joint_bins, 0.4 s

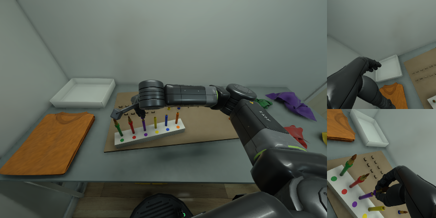R joints 79 28 -74 120 44 -94 65, 448 -38 979, 8 -7 -99, 96 28 5, 4, tips 14 37 125, 24 54 125, 6 59 126, -10 43 56, -22 42 51. L joints 121 17 -52 59 63 -115 33, 524 153 1371, 0 0 -100, -100 0 0, 96, tips 15 12 123, 21 -106 124, 4 -106 125, -13 -107 122, -28 -104 102. Torso joints 283. Base. Head -17 44. Camera 95 -24 1374, 66 -21 -72, -29 -96 1

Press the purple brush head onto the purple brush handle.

124 128 125 128 123 130 129 0 128 128 128 128 128 128 128 128 128 128 128 128 128 128 128 128 128 128 128 128 128 128 255 128 128 128 128 128 128 128 128 128 128 128 128 128 128 128 128 128 128 128 128 128
